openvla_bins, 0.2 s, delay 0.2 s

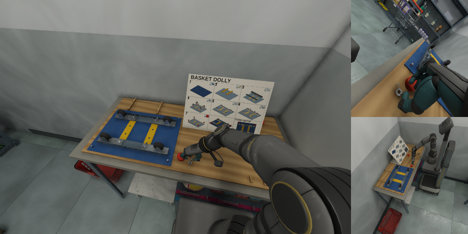R 68 195 611, 0 70 71, -98 -13 13, 12, tips 14 22 91, 14 57 91, 5 36 63. Base. Head 11 45. Camera 1495, 0 -71 -71

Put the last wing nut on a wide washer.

128 136 136 128 125 125 37 128 128 128 128 128 128 128 128 128 128 128 128 128 128
